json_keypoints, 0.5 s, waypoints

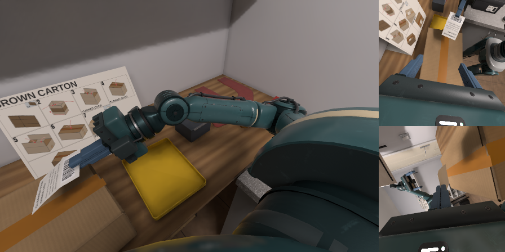R 386 -17 270, 22 92 -32, -14 -30 -95, 0. L 432 263 352, 1 -71 -70, -100 0 -1, 88. Base. Head -40 42. Camera 94 -54 546, 57 -47 -67, -64 -77 0
{"right": {"points": [359.3, -127.4, 308.9, 387.1, -13.8, 279.9, 384.3, -19.7, 261.0]}, "left": {"points": [430.9, 348.1, 436.5, 377.6, 262.9, 351.4, 485.9, 262.6, 352.8]}, "base": [0.0, 0.0, 0.000], "head": [-0.692, 0.734]}

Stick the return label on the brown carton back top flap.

{"right": {"points": [362.3, -18.0, 310.2, 354.3, 97.0, 275.5, 354.8, 89.7, 256.9]}, "left": {"points": [431.0, 348.5, 436.3, 377.7, 263.2, 351.4, 485.9, 262.9, 352.7]}, "base": [0.1, -0.1, 0.000], "head": [-0.689, 0.733]}
